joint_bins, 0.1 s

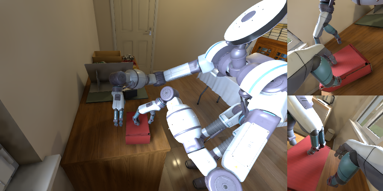R joints 85 23 -44 85 79 -81 -38, 788 7 115, -1 7 -100, 13 99 7, 85, tips 22 5 153, 30 110 155, 5 110 155. L joints 75 33 -55 128 22 -100 62, 642 35 101, 7 0 -100, -100 4 -7, 53, tips 21 -21 153, 30 -93 154, 6 -96 155. Torso joints 400. Base. Camera 752 654 726, -13 -82 -56, -99 13 4

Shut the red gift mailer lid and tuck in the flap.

131 131 130 132 127 124 136 178 127 129 128 128 128 128 128 127 128 128 127 130 126 133 126 127 109 128 127 128 128 128 128 128 128 128 128 128 128 128
